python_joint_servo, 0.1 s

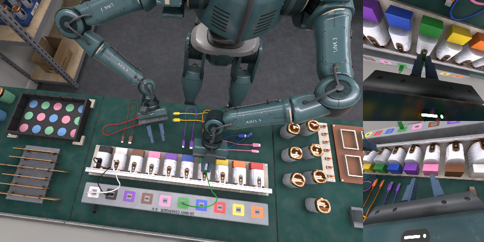R joints 61 70 -113 122 -29 -42 -73, 425 -246 61, 81 25 -54, 29 -96 -1, 34. L joints 86 2 -115 85 51 -66 101, 524 -49 92, 56 -1 -83, 0 100 -1, 11. Torso joints 424. Base. Camera 616 -124 825, -34 -4 -94, -10 99 -1
right.servo_j([1.058, 1.227, -1.981, 2.137, -0.513, -0.734, -1.272])
right.gripper.move(0.034)
left.servo_j([1.509, 0.032, -2.003, 1.482, 0.882, -1.146, 1.759])
left.gripper.move(0.011)
torso.move(0.424)
base.move(0.000, 0.000, 0.000)

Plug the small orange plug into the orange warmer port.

right.servo_j([1.058, 1.226, -1.981, 2.136, -0.512, -0.733, -1.272])
left.servo_j([1.494, 0.028, -2.010, 1.467, 0.871, -1.138, 1.760])
left.gripper.move(0.000)
